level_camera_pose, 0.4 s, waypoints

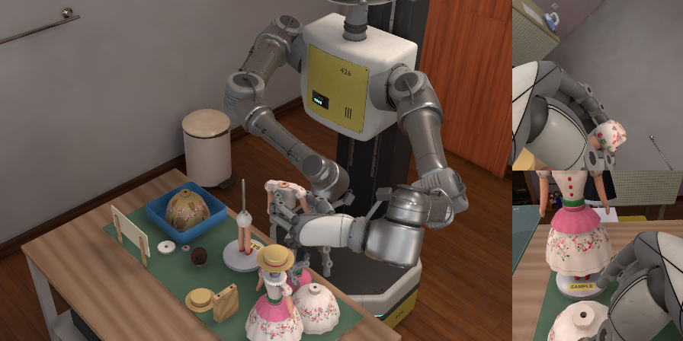R 121 1120 1066, 23 82 -53, -92 -1 -40, 41, tips 12 11 134, 16 90 135, 7 47 80, -11 44 71. L 57 815 985, -47 7 88, 88 1 47, 24, tips 15 -28 134, 26 -68 135, 7 -70 135, -11 -47 60. Base. Camera 1239, 0 61 80, 100 1 0
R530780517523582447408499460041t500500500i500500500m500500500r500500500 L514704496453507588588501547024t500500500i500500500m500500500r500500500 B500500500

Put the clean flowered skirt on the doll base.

R531784514522582447408499460023t502511500i500483500 L514704496453507588588501547009t494482495i500505498m500511495r500501500
